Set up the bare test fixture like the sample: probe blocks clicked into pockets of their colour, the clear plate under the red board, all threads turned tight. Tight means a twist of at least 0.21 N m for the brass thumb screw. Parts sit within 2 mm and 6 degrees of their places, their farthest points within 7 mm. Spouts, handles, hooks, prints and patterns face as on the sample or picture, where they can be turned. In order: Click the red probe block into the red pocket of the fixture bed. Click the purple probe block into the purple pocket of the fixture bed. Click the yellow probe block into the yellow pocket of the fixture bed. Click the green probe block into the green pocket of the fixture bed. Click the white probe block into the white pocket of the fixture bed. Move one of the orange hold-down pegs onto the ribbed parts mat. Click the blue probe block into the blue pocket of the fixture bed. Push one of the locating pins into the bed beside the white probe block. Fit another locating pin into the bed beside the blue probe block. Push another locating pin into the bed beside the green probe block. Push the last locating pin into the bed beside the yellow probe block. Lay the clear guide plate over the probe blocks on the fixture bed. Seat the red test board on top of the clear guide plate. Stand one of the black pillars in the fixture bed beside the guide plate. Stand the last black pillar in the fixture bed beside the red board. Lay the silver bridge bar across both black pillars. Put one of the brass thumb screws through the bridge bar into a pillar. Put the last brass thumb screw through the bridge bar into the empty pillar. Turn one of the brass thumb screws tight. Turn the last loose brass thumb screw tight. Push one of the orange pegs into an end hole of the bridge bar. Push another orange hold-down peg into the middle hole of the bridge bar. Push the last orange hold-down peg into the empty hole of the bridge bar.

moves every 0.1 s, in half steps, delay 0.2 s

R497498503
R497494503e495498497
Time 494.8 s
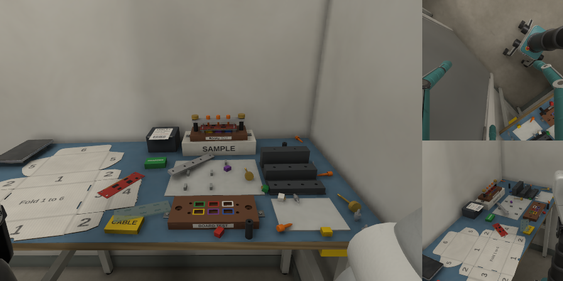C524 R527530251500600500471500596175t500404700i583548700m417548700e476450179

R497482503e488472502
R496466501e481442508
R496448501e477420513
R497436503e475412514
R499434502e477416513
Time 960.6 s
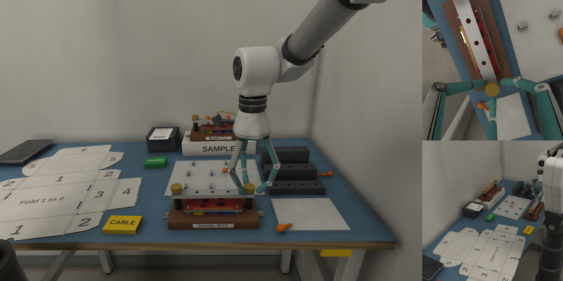C524 R522588374500600500577500564033t500477699i520512700m480512699e545462306

Rt500502500i499500500m501499500
Rt500508497i490494496m509495496
R498498499t500514495i483490493m516491494
R498498499500508500500t500515494i481489492m518490493
R498498499500544500500t500516495i480489492m518489493
R498498499500588500500i480488492
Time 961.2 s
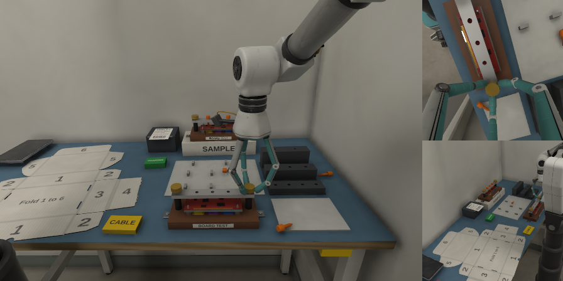C524 R522588373500600500576500565023t500482699i516509699m485509699e545462305

R498496499500620500500m518488493
R498496499500636500500
R498496499500640500500
R498496499499642498500
R498496499499644498500t500515496i481490493m517490494e501506496
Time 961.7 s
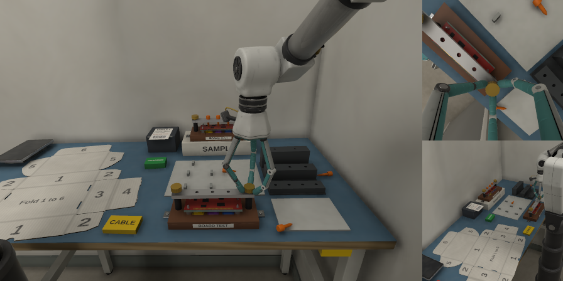C524 R522588373500600500599500513022t500482699i515509699m485509699e545462305

R498496499499644498500
R498496499500644500500
R498498499500642500500
R498498499500642500500t500514495i483489493
R498496499499642498500
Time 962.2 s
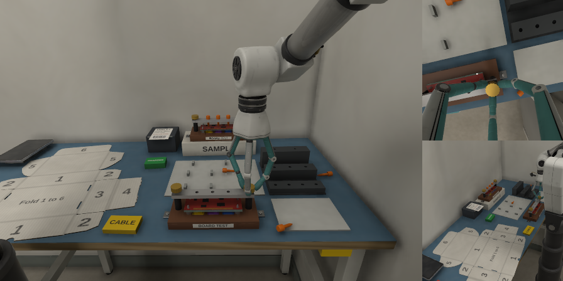C524 R522588374500600500564500423022t500483699i515509699m485509699e545463305

R498496499499644498500
R498496499499644498500
R498496499500644500500
R498496499500636500500i481489493m517487493
R498496499500598500500i479490492m517486492
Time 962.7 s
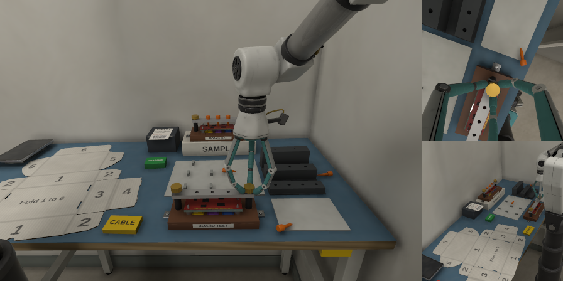C524 R522588374500600500470500405022t500483699i515509699m485510699e545463305

R498496499500556500500
Rt500515495i477490491m517484492
Rt500517494i473489490m519482491
Rt500520493i470488488m522480489
hold
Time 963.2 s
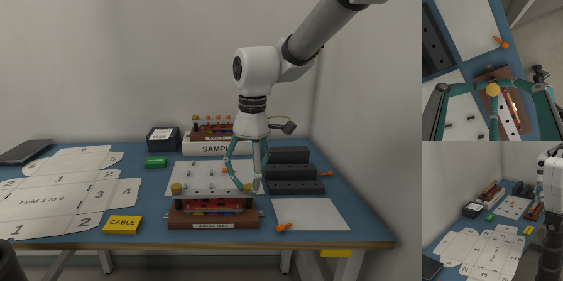C524 R522588374500600500419500441022t500483699i517507699m487511699e545463305

R498496499499504498500t500528488i460483480m532473481
R498496499499512498500t500530487i457481478m535472479
R497496497500520500500t500531487i456481477m535471479
R497496497500524500500t500530487
R497496497500526500500
R497496497500526500500
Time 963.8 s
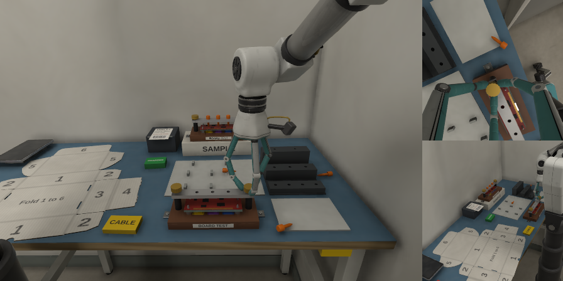C524 R522588374500600500416500446021t500484698i516508699m487511698e545463305

R497496497500526500500
R497496497500526500500i456482477m535470478
R497496497500522500500
hold
hold
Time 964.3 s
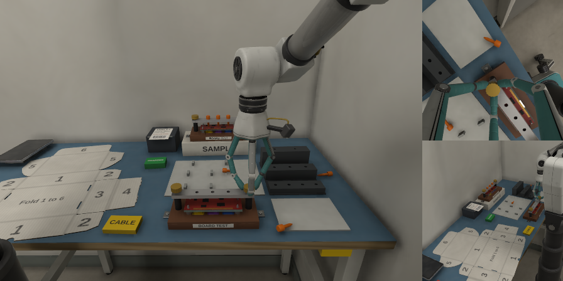C524 R522588374500600500408500461021t500484698i516508699m487511698e545463305

Ri455483477m534469478
hold
hold
R498496499501508498500
R498496499501516498500
